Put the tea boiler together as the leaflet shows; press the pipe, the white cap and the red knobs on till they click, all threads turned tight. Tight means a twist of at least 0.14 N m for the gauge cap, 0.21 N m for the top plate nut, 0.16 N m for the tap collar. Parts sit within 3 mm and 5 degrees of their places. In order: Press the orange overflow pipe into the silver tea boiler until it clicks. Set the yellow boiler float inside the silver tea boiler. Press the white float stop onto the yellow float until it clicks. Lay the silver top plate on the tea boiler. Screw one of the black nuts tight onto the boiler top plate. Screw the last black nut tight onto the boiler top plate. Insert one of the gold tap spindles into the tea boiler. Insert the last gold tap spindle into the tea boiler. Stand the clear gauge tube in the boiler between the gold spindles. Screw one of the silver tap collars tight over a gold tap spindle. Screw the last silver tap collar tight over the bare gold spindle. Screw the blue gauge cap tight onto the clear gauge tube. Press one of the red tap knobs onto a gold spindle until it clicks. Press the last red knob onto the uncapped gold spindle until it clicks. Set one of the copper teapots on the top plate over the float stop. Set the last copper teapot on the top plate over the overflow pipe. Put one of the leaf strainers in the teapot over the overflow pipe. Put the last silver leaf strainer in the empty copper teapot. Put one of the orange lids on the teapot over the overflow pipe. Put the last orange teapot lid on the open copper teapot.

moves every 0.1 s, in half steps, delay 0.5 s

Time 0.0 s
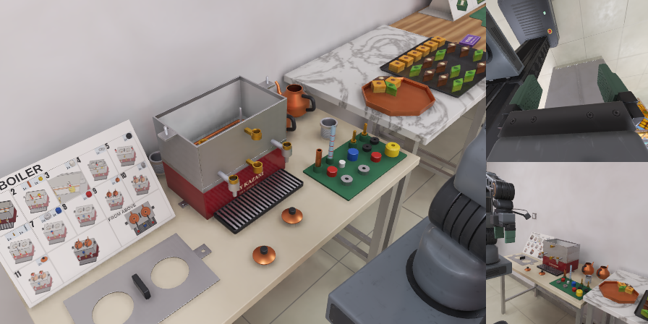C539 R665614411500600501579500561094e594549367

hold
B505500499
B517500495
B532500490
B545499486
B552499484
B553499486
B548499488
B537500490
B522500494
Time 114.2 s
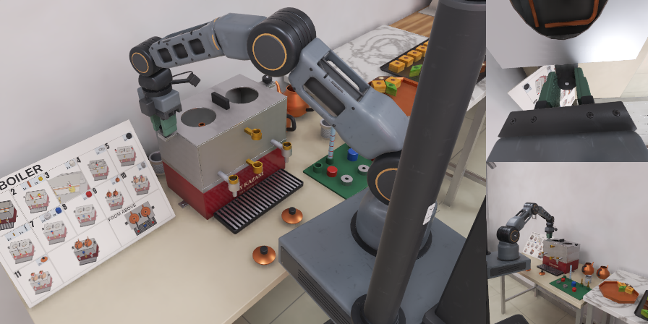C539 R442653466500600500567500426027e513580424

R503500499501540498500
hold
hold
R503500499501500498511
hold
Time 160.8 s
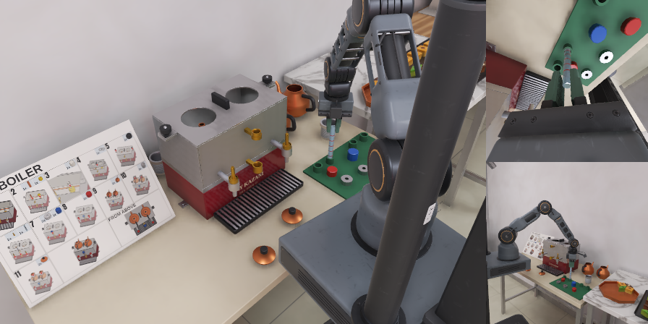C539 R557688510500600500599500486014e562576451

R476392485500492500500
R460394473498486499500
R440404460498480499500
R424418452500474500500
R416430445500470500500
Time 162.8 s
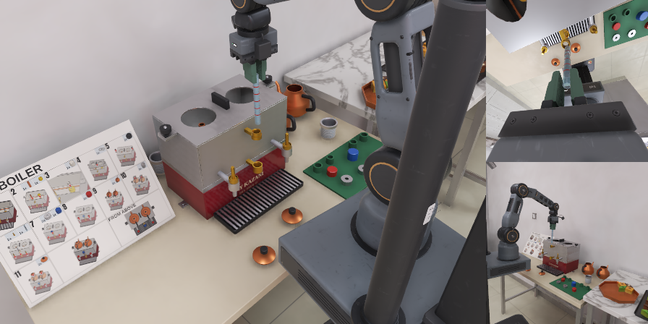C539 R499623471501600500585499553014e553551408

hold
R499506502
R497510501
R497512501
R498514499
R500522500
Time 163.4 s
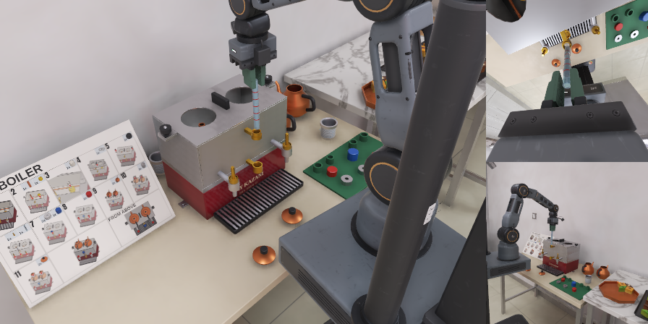C539 R499625471500600500585500553014e552551408

R500530500
R500540500
R500546500
R500548500
R501548498
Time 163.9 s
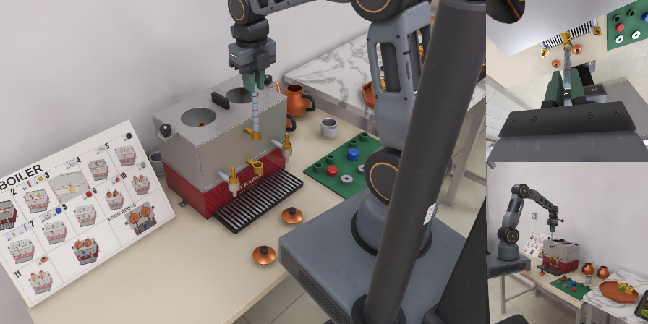C539 R499629471500600500585500553014e551552409

R500548500
R500548500
R500550500
R500548500
R500540500
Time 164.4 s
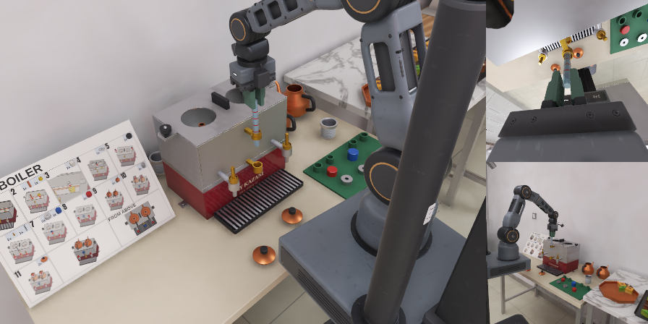C539 R499641471500600500585500553014e549553412

R500530500
R500522500
R501514498
R498508499
R498506499
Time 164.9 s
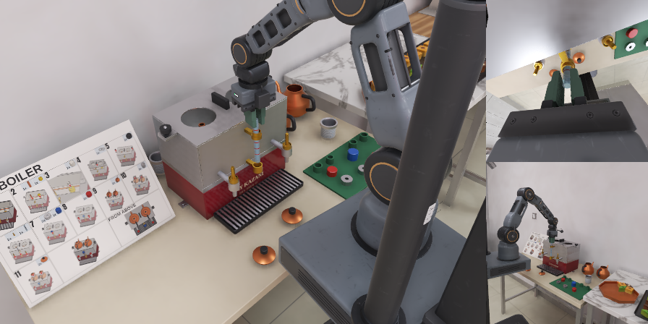C539 R499654471501600500585499553014e545556417

hold
hold
R500500500
hold
hold
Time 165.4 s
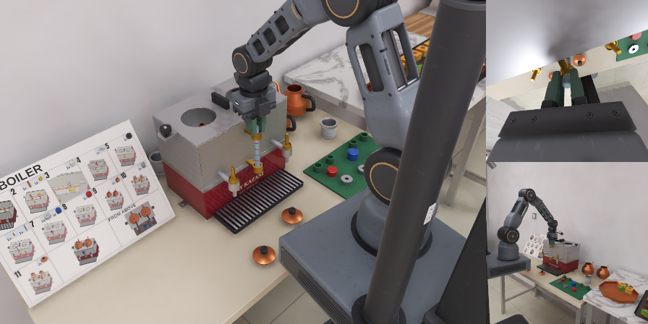C539 R499659471500600500585500553014e543557419

hold
R500500500500500500530
hold
hold
hold
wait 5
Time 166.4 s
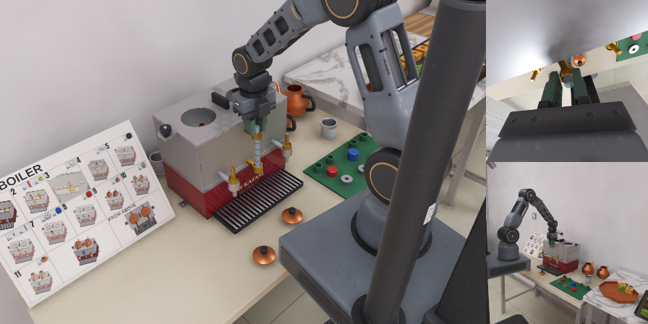C539 R499659471501600500585500553025e543557419

R498488499
R500474500
R510454503
R524442506
R553476516
R582530524
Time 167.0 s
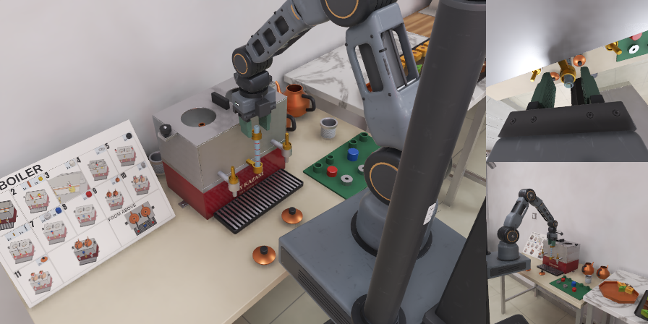C539 R499659471501600500585500553044e543557419

R595560529
R598568528
R596568527
R596570527
R598570528500498500500
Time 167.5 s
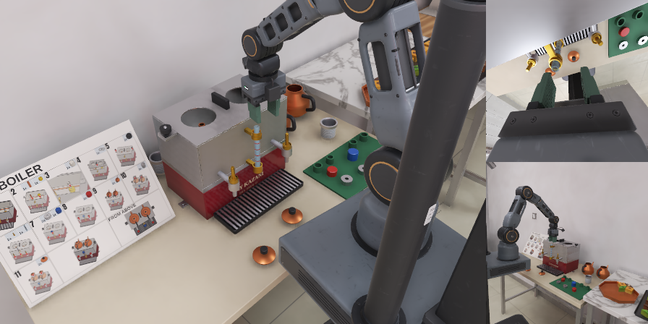C539 R507651473500600500585500553044e548554415

R598568528
R595568529
R595570529
R595570529
R597568530
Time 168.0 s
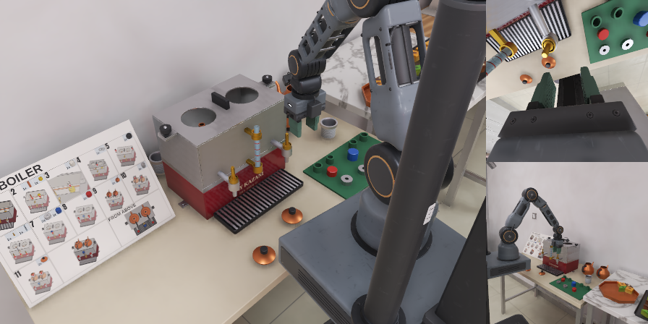C539 R534669481500600500585500553044e553557425

R597568530
R595570529
R578572524
R553572516
R527558509
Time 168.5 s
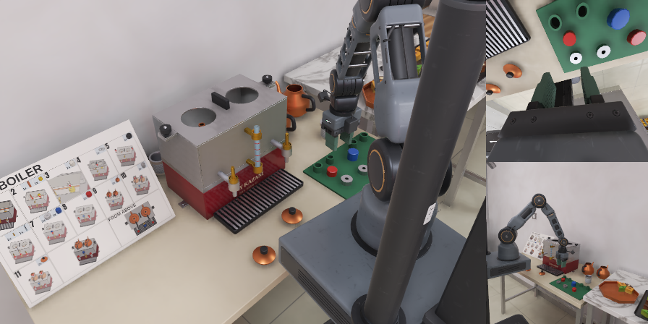C539 R561688490500600500585500553044e562566441

R509540505
R502522501
R500510500
R500504500
hold
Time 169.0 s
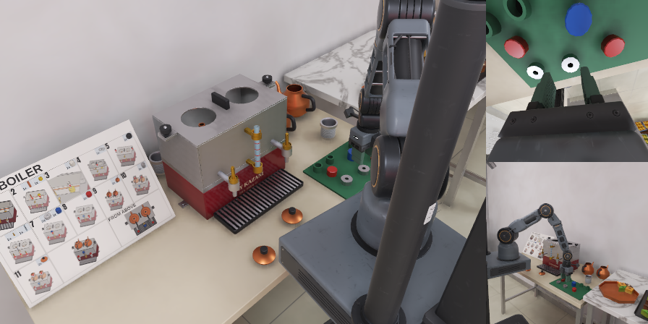C539 R581708496500600500585500553044e575581455

hold
R500512500500500500507
R500526500
R500532500
R500530500
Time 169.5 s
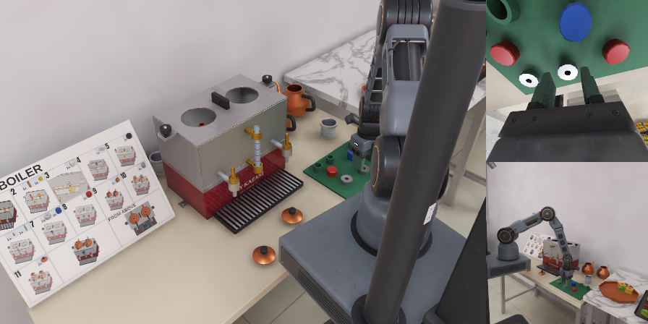C539 R582712496500600500585500553044e576586458

R500518500
hold
hold
hold
hold
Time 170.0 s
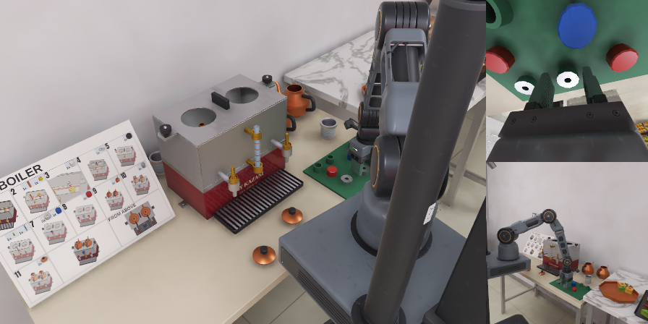C539 R581717496500600500585500553051e577590460

R500500500500500500460
R500500500500500500460
R500500500500500500460
R500500500500500500460
R500500500500500500464
hold
R500498500
R500494500
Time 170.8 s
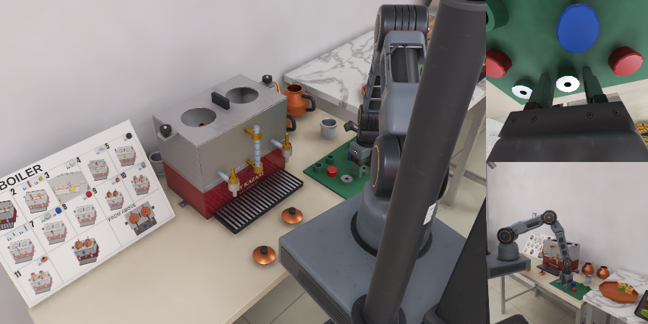C539 R582719496500600500585500553045e577592461

R500488500
R500480500
R497460501500498500500
R494434499500492500500
R476418494499472502500
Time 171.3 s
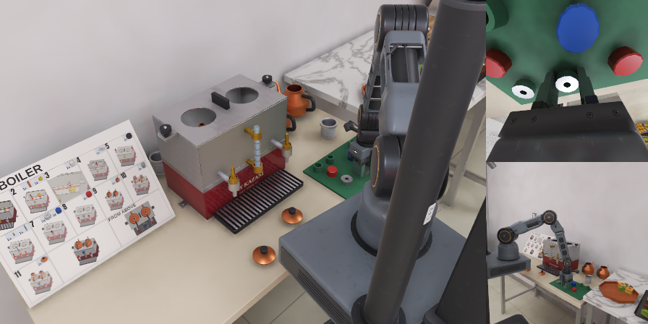C539 R582719496500600500585500553034e577592461

R451412490499444502500
R431418489500424500500
R421432486500414500500
R420444486498408499500
R417448486498406499500
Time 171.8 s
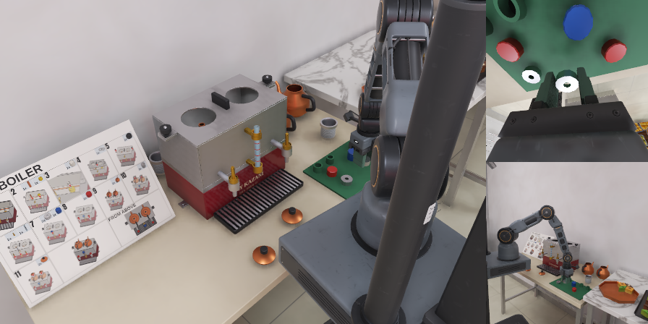C539 R580707496500600500582500558034e576584456

R417448486499408502500
R419446487499408502500
R420446486499408502500
R417448486500408500500
R417448486500406500500
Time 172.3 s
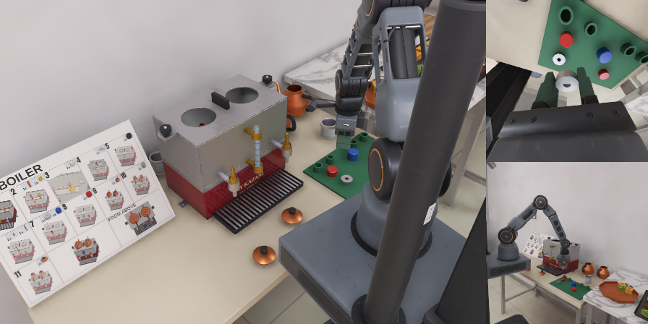C539 R560687492501600500518500598034e565569444

R419446487499406502500
R425458488499414502500
R436482489500426500500
R454504492500448500500
R480520499499478502500
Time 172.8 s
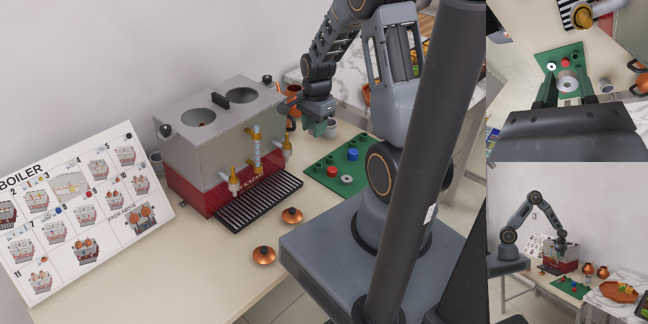C539 R537672488501600500435500576034e555561433

R497522501499496502500
R502514501500500500500
hold
hold
R500500500
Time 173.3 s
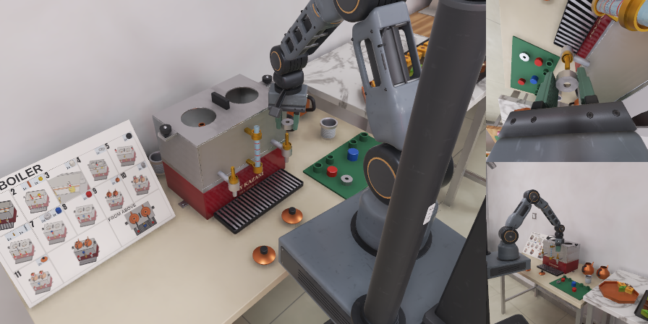C539 R520667485500600500402500519034e549559428

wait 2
R501502498
R502506496
R501508498
R500512500
R500522500
R500530500
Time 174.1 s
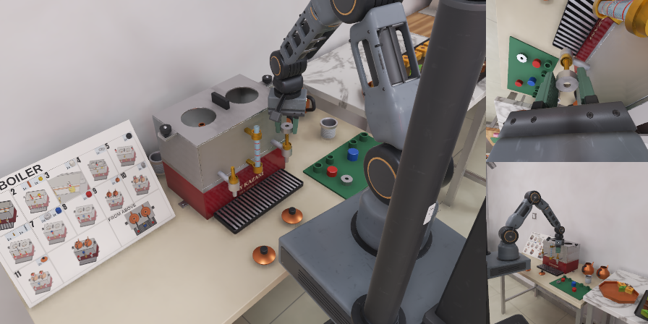C539 R521669485500600500402500519034e548561429

R500534500
R500536500
R500528500
R499518502
R500512500
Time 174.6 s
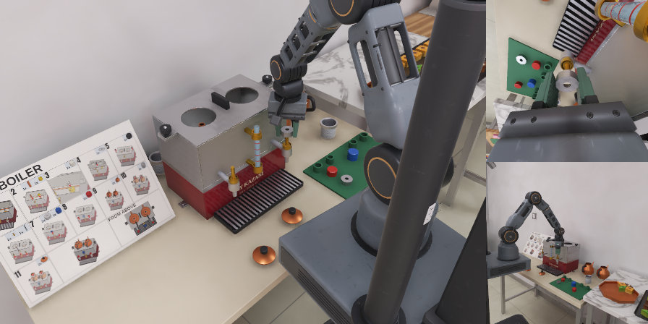C539 R521673484500600500402500519034e547562431

R500508500
hold
hold
R499500502500540500500
R499500502500582500500
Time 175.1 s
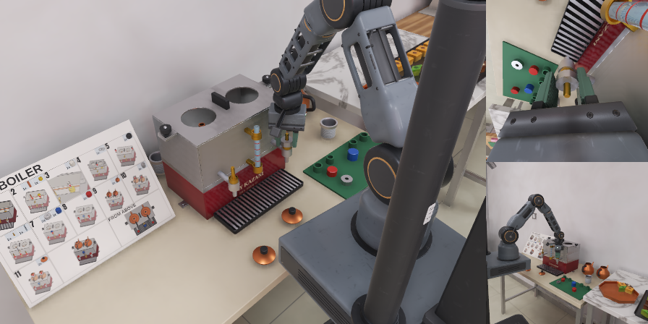C539 R521681485500600500402500519034e545566436

R501502503500598500500
R501502503500598500500
R502502501500598500500
R502502501500598500500
R502502501500598500500
